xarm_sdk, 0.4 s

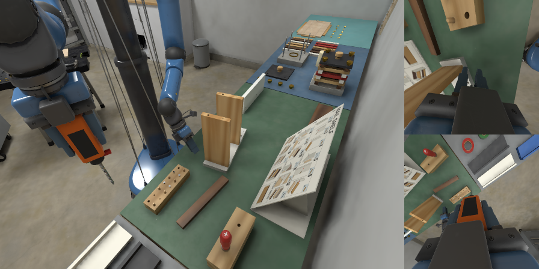R 739 -124 1284, 1 0 -100, 14 -99 0, 46. L 469 145 858, 38 30 -88, -88 -16 -44, 20. Base. Camera 1080 3 1557, -68 21 -70, 35 93 -7
right.set_servo_cartesian([738.9, -124.0, 1284.0, -179.8, -0.4, 8.1])
right.set_gripper_position(417)
left.set_servo_cartesian([469.1, 145.5, 858.5, -153.4, 11.5, -73.9])
left.set_gripper_position(182)
base.move(0.0, 0.0, 0.0)

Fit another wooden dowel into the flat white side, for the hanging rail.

right.set_servo_cartesian([738.4, -123.8, 1285.4, -179.8, -0.4, 8.1])
right.set_gripper_position(332)
left.set_servo_cartesian([501.5, 99.9, 874.5, -164.7, -14.7, -63.8])
base.move(-0.1, -0.1, 0.0)
